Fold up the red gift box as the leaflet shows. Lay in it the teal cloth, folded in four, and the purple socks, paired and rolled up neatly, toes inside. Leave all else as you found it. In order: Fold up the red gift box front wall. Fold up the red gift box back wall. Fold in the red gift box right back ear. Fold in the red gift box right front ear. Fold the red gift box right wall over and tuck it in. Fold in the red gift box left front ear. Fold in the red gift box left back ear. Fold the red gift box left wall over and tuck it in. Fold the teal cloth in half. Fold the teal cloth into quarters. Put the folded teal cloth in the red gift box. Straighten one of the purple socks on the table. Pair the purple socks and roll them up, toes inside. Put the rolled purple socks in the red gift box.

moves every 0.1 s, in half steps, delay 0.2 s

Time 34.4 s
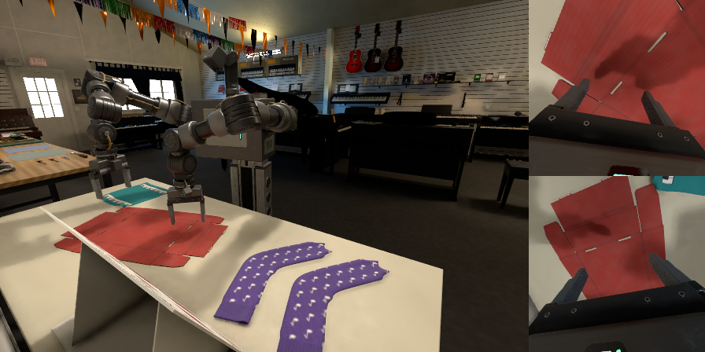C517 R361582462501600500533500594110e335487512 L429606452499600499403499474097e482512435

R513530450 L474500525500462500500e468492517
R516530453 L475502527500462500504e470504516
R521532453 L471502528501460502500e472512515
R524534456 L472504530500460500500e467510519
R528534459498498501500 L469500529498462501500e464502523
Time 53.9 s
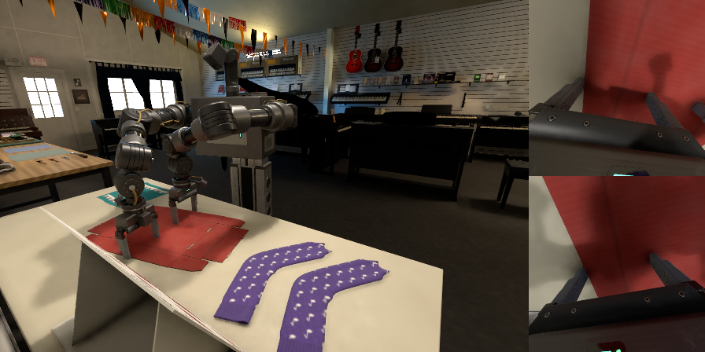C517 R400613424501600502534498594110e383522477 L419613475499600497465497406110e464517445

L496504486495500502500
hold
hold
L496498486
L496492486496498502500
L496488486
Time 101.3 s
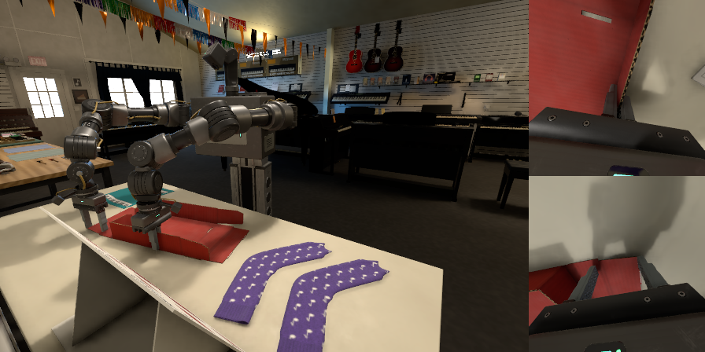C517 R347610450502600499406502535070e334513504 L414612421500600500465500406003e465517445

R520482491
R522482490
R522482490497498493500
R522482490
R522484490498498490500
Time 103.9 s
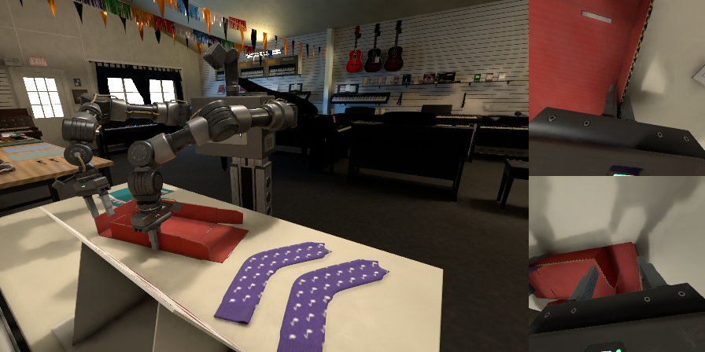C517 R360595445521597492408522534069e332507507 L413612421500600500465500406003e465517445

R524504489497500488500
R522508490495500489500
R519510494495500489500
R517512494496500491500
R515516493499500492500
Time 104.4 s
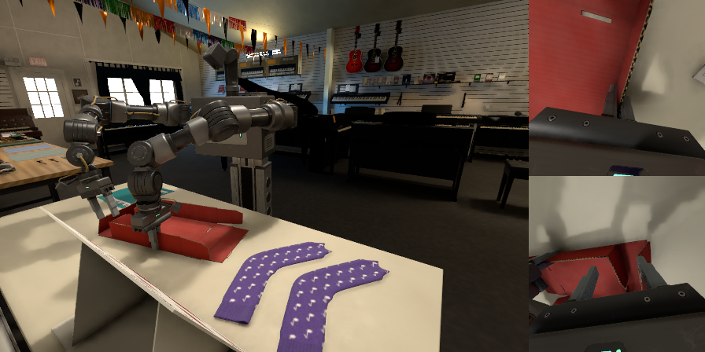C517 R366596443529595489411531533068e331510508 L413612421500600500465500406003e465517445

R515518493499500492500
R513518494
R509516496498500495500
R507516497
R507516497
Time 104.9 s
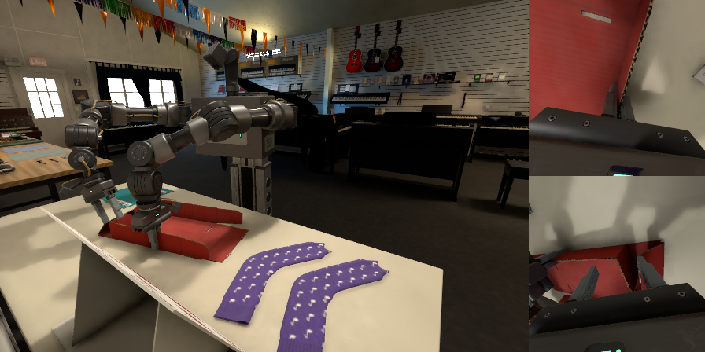C517 R370598441534593488412536532068e331514507 L413612421500600500465500406003e465517445

R505514498
R504512498
hold
hold
hold
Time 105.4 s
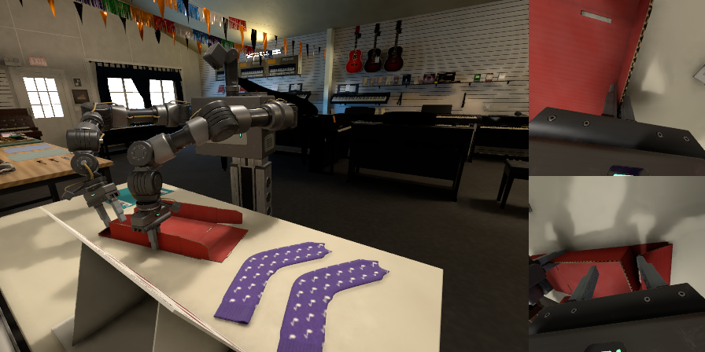C517 R372601441535593487413538532068e332516506 L413612421500600500465500406003e465517445

R486494504
R477486508
R467482510501500502500
R462484513502500504503
R456488515502500505500
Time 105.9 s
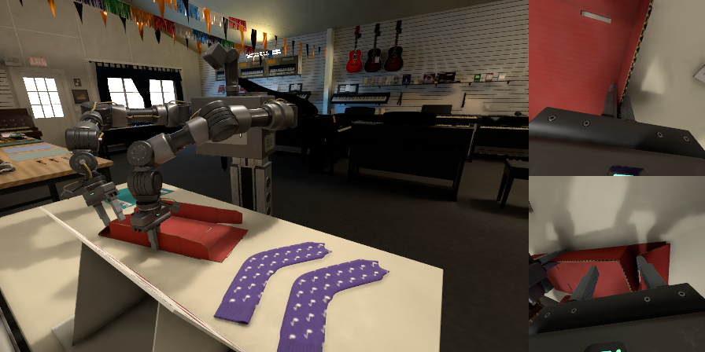C517 R370598441535593487413538532068e330514508 L413612421500600500465500406003e464517445

R455492516502500505500
R456498515502500505500
R458506515503500507500
R464512512504500509500
R472518511505500511491
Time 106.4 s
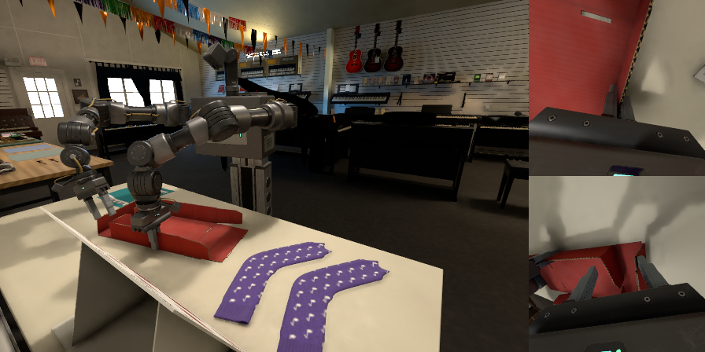C517 R359596445531594489411533532071e327511512 L413612421500600500465500406003e465517445

R485532505503500512500e508502490
R495546502504500514487
R504548498505500511500
R507540497
R505524496
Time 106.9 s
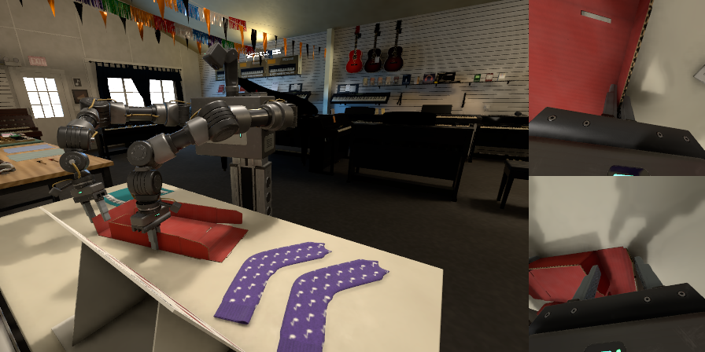C517 R354604447521597492408523533058e330513509 L413612421500600500465500406003e465517445

R502510499
hold
hold
hold
R499512498501500508492
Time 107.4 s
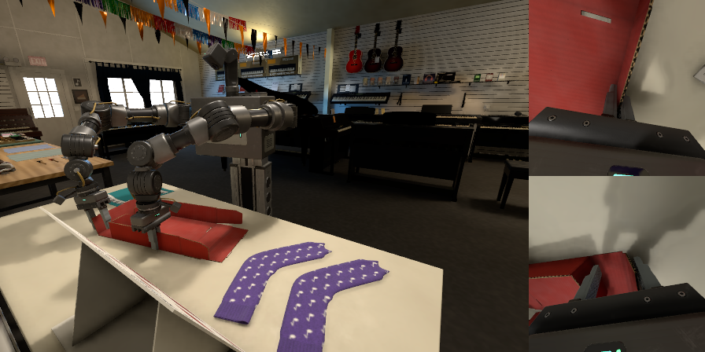C517 R355608447520598493408521534058e331515507 L413612421500600500465500406003e465517445

R501522497505500515487
R504524498506500517500
R505518498506500513500
R509512496503500507500
R513506494
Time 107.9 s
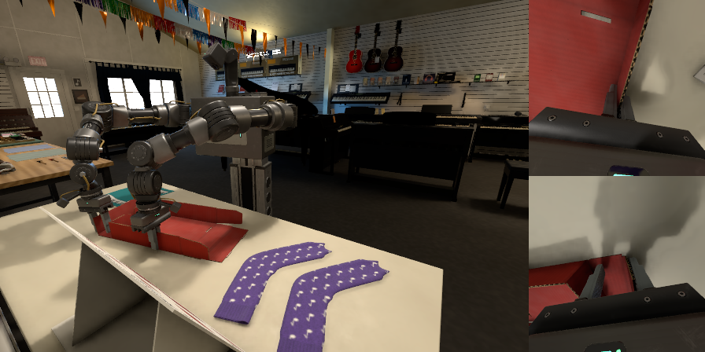C517 R356612447510599496407511534045e335516503 L413612421500600500465500406003e464517445

R513504494
R515504495499500498500
R517504494
R517504494
R515502493
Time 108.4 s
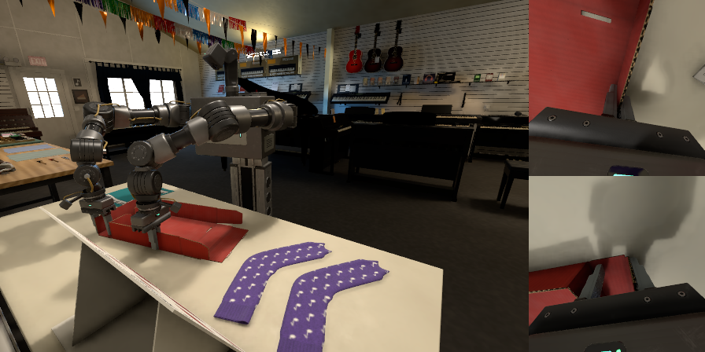C517 R357613446508600497407509535046e337516501 L413612421500600500465500406003e465517445

hold
hold
R513496494496498491500
R513490494496498486500
R512482492493500479500
R512478492489500472500
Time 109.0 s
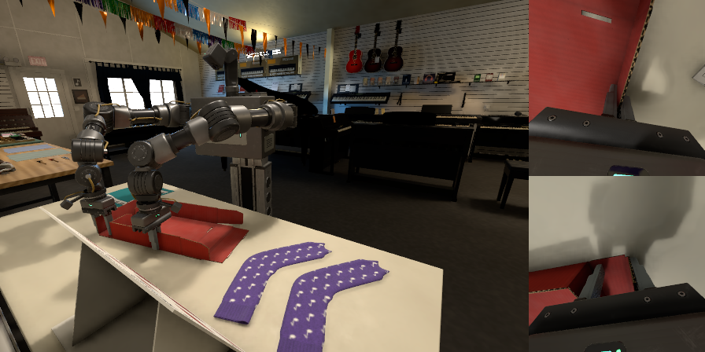C517 R358612446509599496407510535046e336516502 L413612421500600500465500406003e465517445

R513476494488498468500
R515476493488498468500
R518476492489498470500
R520476491489498470505
R524478489488498474500
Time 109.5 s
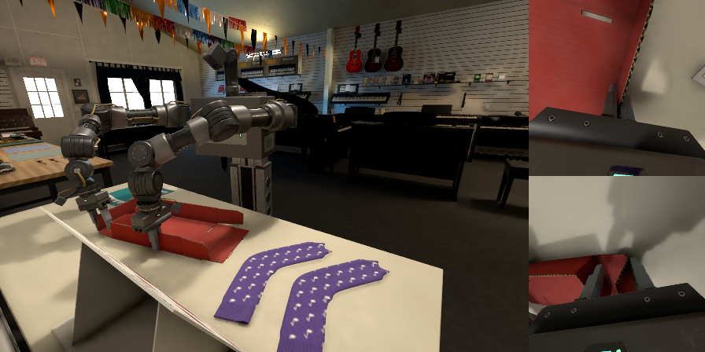C517 R358607446530595490411531534047e328517511 L414612421501600500465500406003e465517445

R526480488491500480509
R526482488493500484500
R526482488493498485500
hold
R518496492496498491500
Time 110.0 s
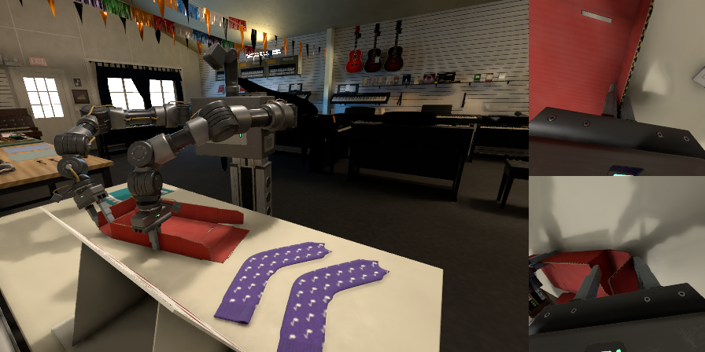C517 R360602445543589484417546532057e324518515 L414612421501600501465501406003e465517445

R516502493
hold
hold
R521496493496498486513
R526486490493498479526
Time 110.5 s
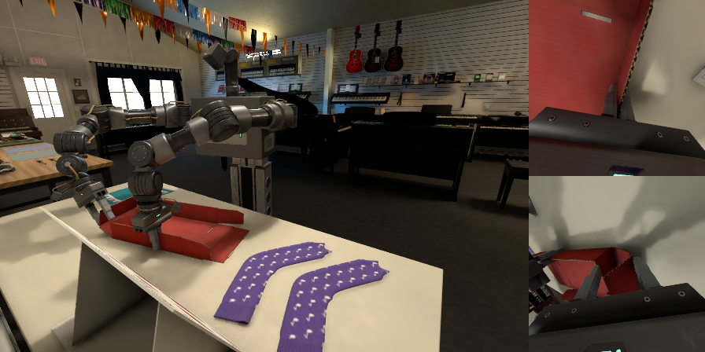C517 R361601445545588483418548531057e324518516 L414612421501600500465500406003e465517445

R532480488491498475500
R530480489491500475526
R526480490493500479500
R525482491493498484500
R525488491494498487500
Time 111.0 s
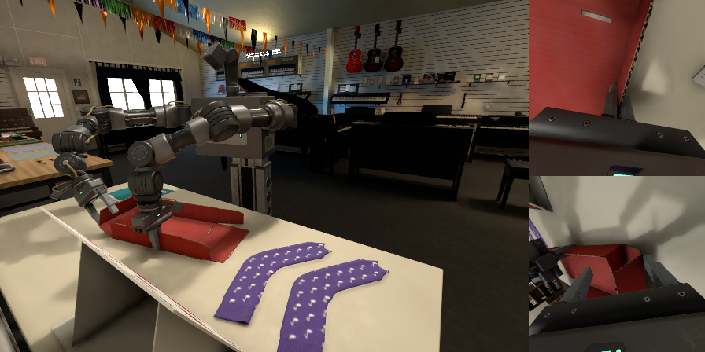C517 R365596443555581479424559529091e322520519 L414612421501600500465500406003e465517445

R520496491
R507508497
R494518501
R485524505
R481522506
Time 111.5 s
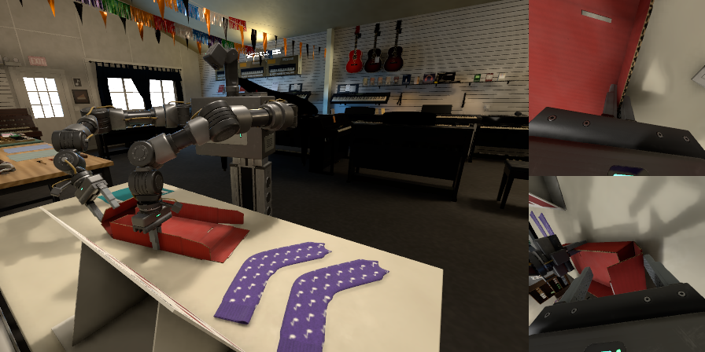C517 R366593443558578478427562527090e321520520 L414612421501600500465500406003e465517445

R477518508
R475514509
R479516507
R488518503
R502520499
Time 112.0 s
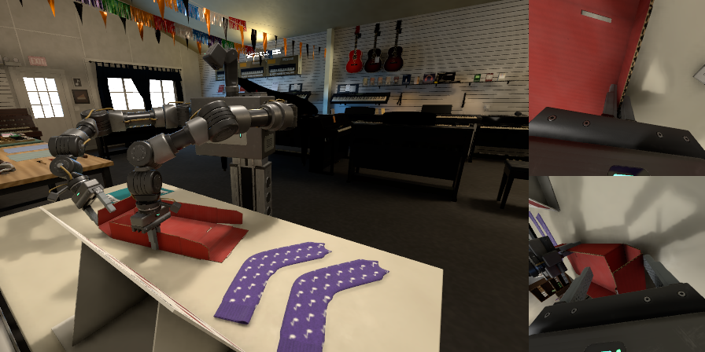C517 R360598445560577478428564526090e320523522 L413612421501600500465500406003e464517445

R509518496
R515512493
R515506493
hold
R505500498
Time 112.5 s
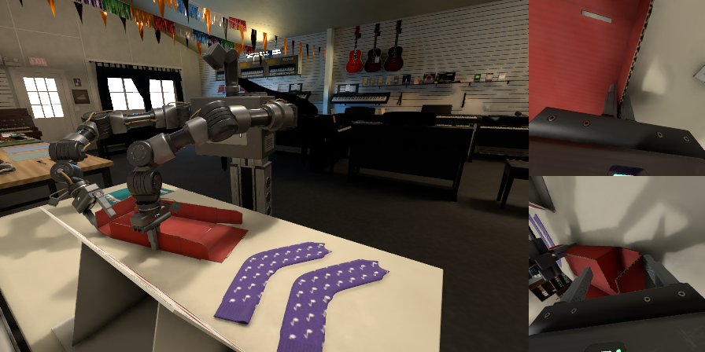C517 R362602444560576478428564526090e321525521 L413612421501600500465500406003e464517445

hold
hold
hold
R504496498e498490496
R507490497500500500506
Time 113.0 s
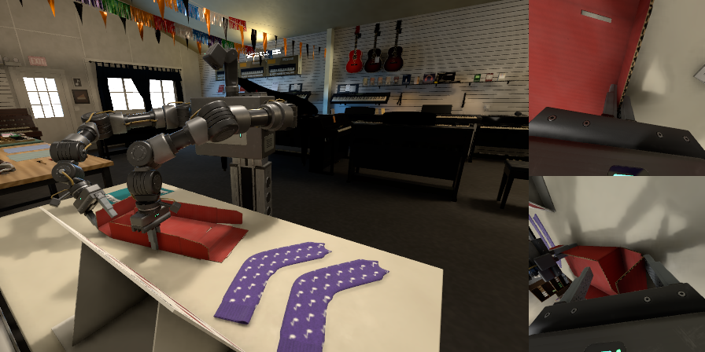C517 R363602444560577478428564526090e321525520 L413612421501600500465500406003e464517445

R513486494
R515484495500500500510
R517482494
R519480494500500500503
R522482490
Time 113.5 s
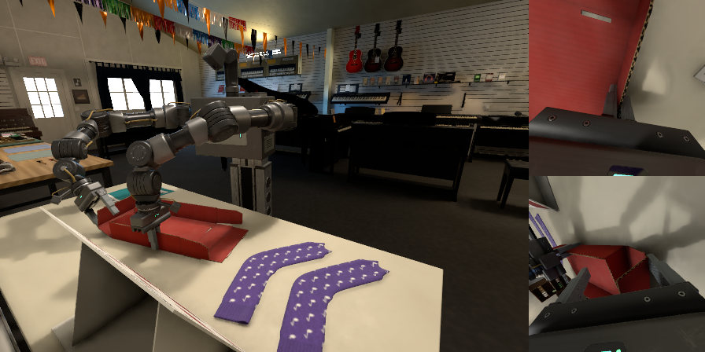C517 R365599443560577478428564527100e321523520 L413612421501600500465500406003e464517445

R522484490501500497504
R522484490
R521486493
R521486493
R521488493
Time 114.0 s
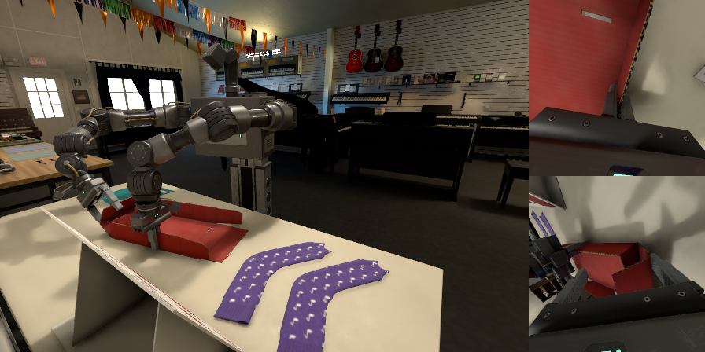C517 R370594441560577478428564527108e322521518 L413612421501600500465500406003e465517445

R520490491
R520492491
R518494492
R516496493
R515498493
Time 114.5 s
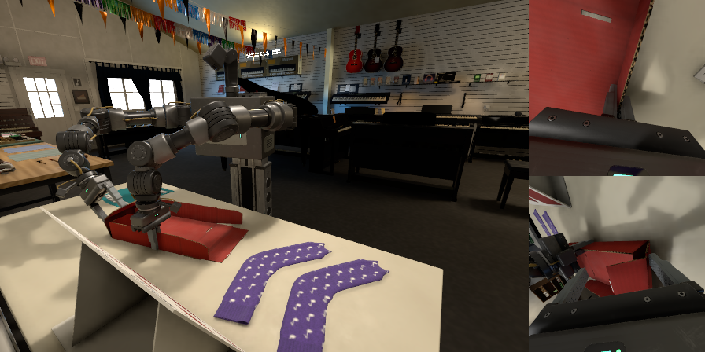C517 R374592440560577478428564527108e324520516 L413612421501600500465500406003e465517445

R513500494
R511500495
hold
hold
hold
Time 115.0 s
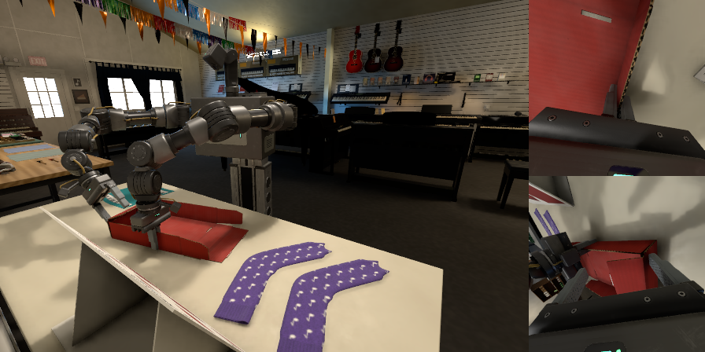C517 R377591439560577478428564527108e324520515 L413612421501600500465500406003e465517445

R498498501498500495497
R494496501495500489491
R490496502493500485500
R488498503493500485491
R489504505495500489500
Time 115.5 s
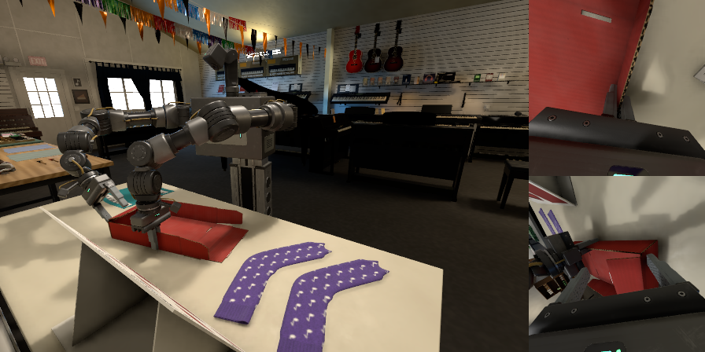C517 R376591439565572476432569525099e323522517 L413612421501600500465500406003e465517445

R493506503499500492493
R495508502
R496506500499500498493
R496508500
R496508500500500500492
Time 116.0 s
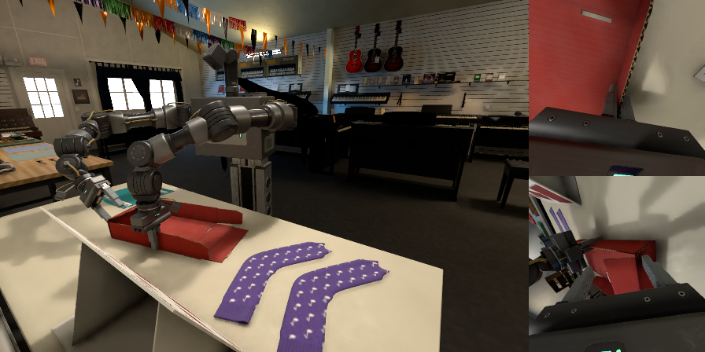C517 R374592440569568475436573524078e321525520 L413612421501600500465500406003e464517445

R496508502
R496506502500500500493
R496506502
R496506500500500500494
R496508500
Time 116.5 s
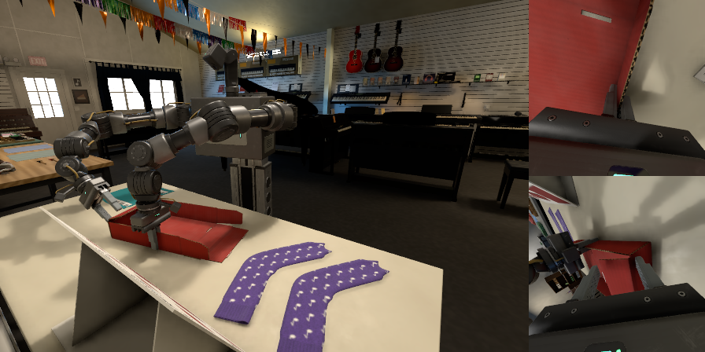C517 R372593441568568475436573524064e321525520 L413612421501600500465500406003e464517445

R497508499501500502493
R498510501504500509500
R500508500507500516500
R504508498509500525500
R507510497511498530497
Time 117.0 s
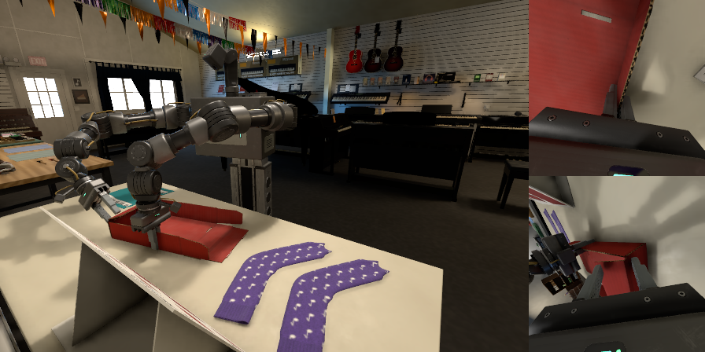C517 R371595441564573476432568526051e322524519 L413612421501600500465500406003e465517445

R507510497513498534500
R505510498514500535500
R504512498514500535500
R504512498513500534497
R502512499512500532500
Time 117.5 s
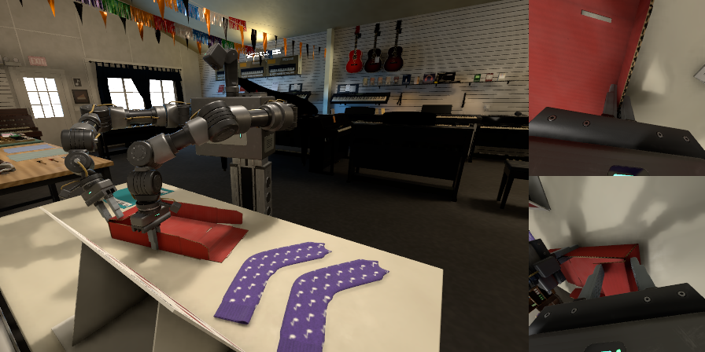C517 R373598440541590485416544531048e329516509 L413612421501600500465500406003e464517445

R502514499511500528500
R500516500508500523500
R500516500506500519495
R498516501507500516500
R500518500507498515496
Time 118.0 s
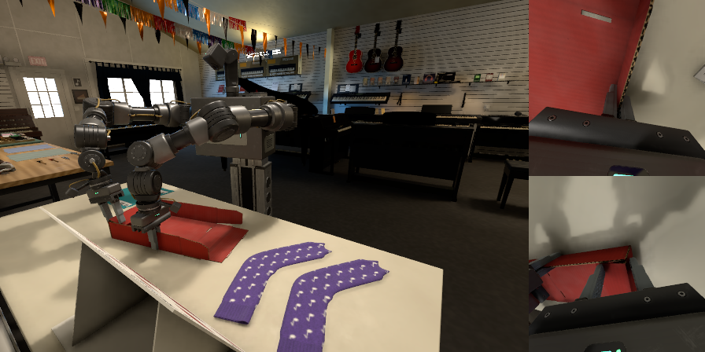C517 R372600440519598493408521534041e339511500 L413612421501600500465500406003e464517445

R498520501506498513500
R498522501505500511500
R498520501503500507500
hold
R500516500
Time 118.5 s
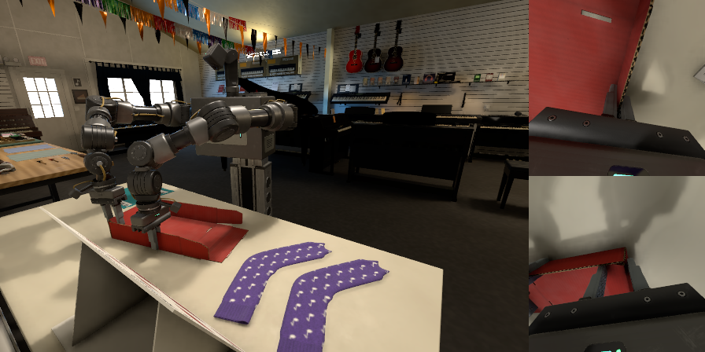C517 R372602441509600496407510535037e344510496 L413612421501600500465500406003e464518445

hold
hold
hold
hold
hold
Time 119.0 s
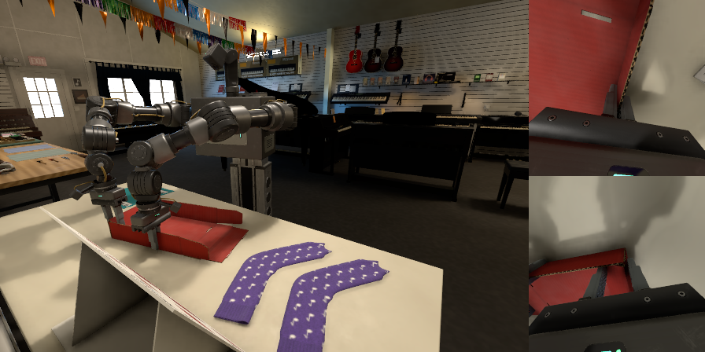C517 R372603440509600496407509534037e344510495 L413612421501600500465500406003e464517445

hold
hold
hold
hold
hold
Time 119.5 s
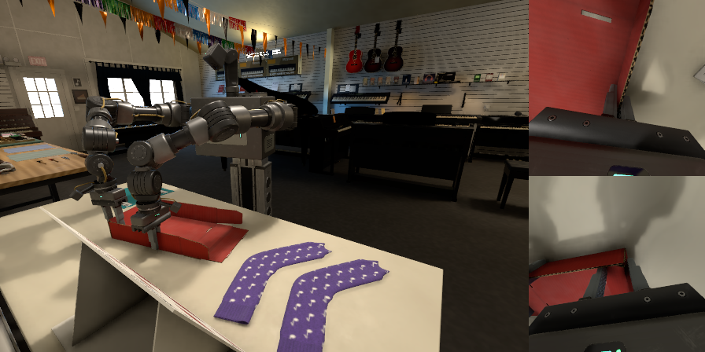C517 R372603440508600497407509534037e344511495 L413612421501600500465500406003e464517445

R496510502500500500496
R495514502501500502490
R493516503503500503491
R495518502504500505490
R493520503502500505500
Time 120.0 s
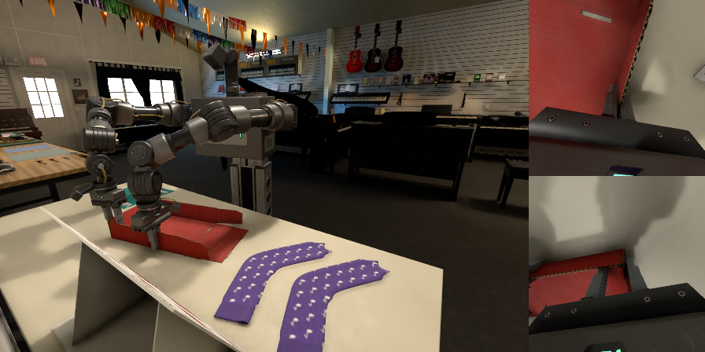C517 R371603441508600497407508535031e345511495 L413612421501600499465500406003e464517445

R491524504502500504490
R491524504503500501490
R491526504503500501490
R491528504503500501490
R489528505502500504490
